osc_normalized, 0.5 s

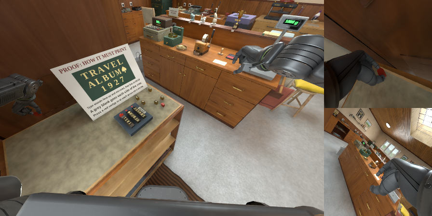R 545 -266 316, 47 0 -88, 88 0 47, 19, tips 12 18 104, 13 61 105, 6 37 63, -9 34 55, -18 33 50. L 449 688 82, 0 0 -100, 29 -96 0, 8, tips 13 -24 104, 13 -53 105, 6 -37 55, -8 -34 49, -18 -33 45. Base. Camera 131 5 536, 65 3 -76, 5 -100 0

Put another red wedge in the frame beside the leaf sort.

[0.000, 0.000, 0.000, 0.000, 0.000, 0.000, 0.53, 0.000, 0.000, 0.000, 0.000, 0.000, 0.000, 0.000, 0.000, 0.000, 0.000, 0.000, 0.000, 0.000, 0.000, 0.000, 0.149, -0.153, 0.614, -0.049, 0.044, -0.568, 1.00, 0.000, 0.000, 0.000, 0.000, 0.000, 0.000, 0.000, -0.006, -0.010, 0.002, -0.005, -0.006, -0.003, -0.007, -0.005, 0.000, 0.000, 0.000]
